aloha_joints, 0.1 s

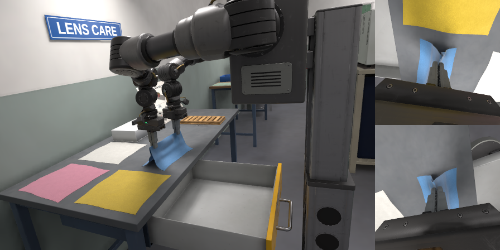R joints 86 29 -109 100 -70 -7 78, 498 -219 930, 0 0 -100, -99 14 0, 2. L joints 87 -9 -112 68 -69 5 72, 521 -33 932, 0 0 -100, 99 -13 0, 3. Torso joints 845. Base. Camera -13 806 1288, 39 -88 -28, -92 -37 -10
[1.513, -0.159, -1.947, 1.196, -1.208, 0.081, 1.251, 0.02, 1.504, 0.513, -1.898, 1.749, -1.226, -0.117, 1.364, 0.02, 0.845, 0.000, 0.000, 0.000]

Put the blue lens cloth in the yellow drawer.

[1.546, -0.122, -1.902, 1.316, -1.247, 0.059, 1.367, 0.05, 1.549, 0.519, -1.885, 1.807, -1.256, -0.092, 1.363, 0.00, 0.845, 0.000, 0.000, 0.000]
